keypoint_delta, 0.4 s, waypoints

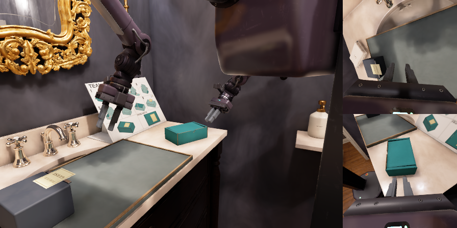R 179 274 965, -63 67 -39, -53 0 85, 16. L -214 186 618, -35 89 -29, 69 45 57, 29. Base. Camera 344, -1 24 97, 100 3 0

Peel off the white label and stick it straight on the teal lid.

R540500499492501508496501510 L500500500 B500500533
